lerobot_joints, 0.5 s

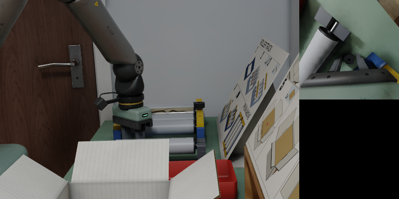R joints 16 33 46 123 -38 39 13, 427 157 14, 0 0 -100, -68 73 0, 45. Torso joints 463. Camera 575 -984 400, -9 97 -21, 100 7 -6
{"j1.pos": 16.1, "j2.pos": 32.9, "j3.pos": 45.7, "j4.pos": 123.1, "j5.pos": -38.4, "j6.pos": 39.0, "j7.pos": 13.1, "grip.pos": 40, "t1.pos": 463.3}

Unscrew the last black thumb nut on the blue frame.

{"j1.pos": 18.4, "j2.pos": 30.4, "j3.pos": 48.6, "j4.pos": 122.6, "j5.pos": -35.1, "j6.pos": 41.7, "j7.pos": 10.4, "grip.pos": 42, "t1.pos": 463.4}
